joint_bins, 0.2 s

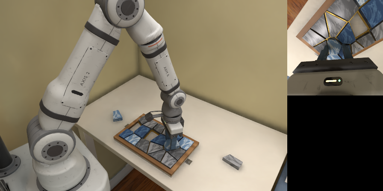R joints 11 31 128 0 22 13, 461 -80 47, 0 0 -100, 41 91 0, 46. Torso joints 556. Camera -22 -525 729, 51 64 -57, 77 -64 -3

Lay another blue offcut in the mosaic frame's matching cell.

128 131 128 128 125 128 83 128
